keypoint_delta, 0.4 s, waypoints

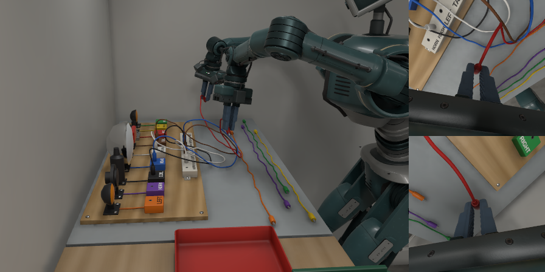R 5 357 1634, -19 97 15, -87 -24 43, 12. L 74 357 1219, -13 98 -14, 87 18 46, 11. Base. Camera 494, 0 30 95, 100 0 0

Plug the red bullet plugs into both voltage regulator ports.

R475499482440482430467490431 L488498563438484574463490576 B500500500
